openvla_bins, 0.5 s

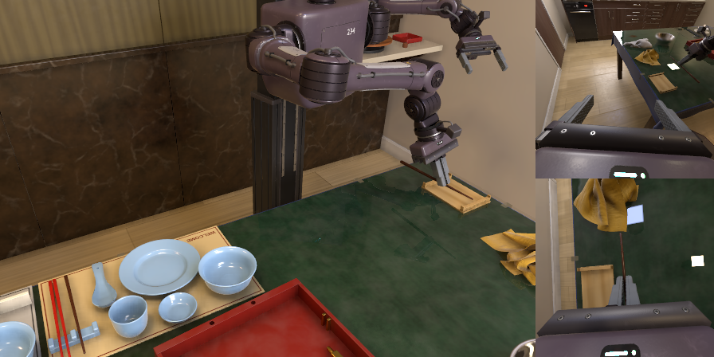R 449 4 1130, 36 89 29, -84 44 -31, 4. L 704 -355 1421, 15 87 -47, -99 11 -11, 110. Base. Camera 695, 0 -85 -53

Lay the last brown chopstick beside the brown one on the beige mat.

43 150 92 114 127 135 0 128 128 128 128 128 128 255 128 128 128
